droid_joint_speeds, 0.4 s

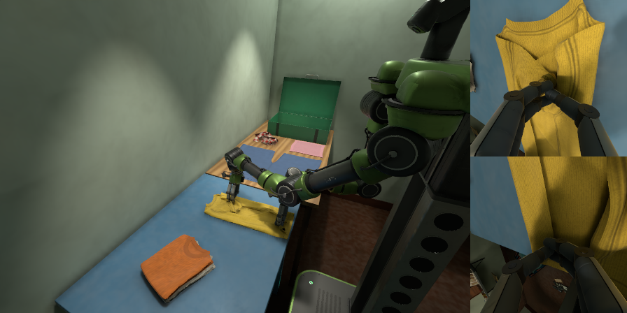R joints -18 -13 111 71 -75 102, 365 52 29, 1 56 -83, -1 -83 -56, 0, tips 0 0 144, 12 1 145, -12 5 146. L joints -24 38 58 14 -93 111, 626 4 35, 0 44 -90, -9 -89 -44, 0, tips 0 3 143, 12 -2 146, -12 1 144. Torso joints 579. Base. Camera 246 808 742, 37 -81 -46, -90 -43 2

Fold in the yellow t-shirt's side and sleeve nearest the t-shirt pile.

[0.01, 0.00, 0.00, 0.00, -0.01, 0.00, 1.00, 0.000, 0.000, 0.000, 0.000, 0.000, 0.000, 0.000, 0.000, 0.000, -0.01, 0.02, -0.03, 0.00, 0.02, 0.01, 1.00, 0.000, 0.000, 0.000, 0.000, 0.000, 0.000, 0.000, 0.000, 0.000, 0.000, 0.000, 0.000, 0.000]
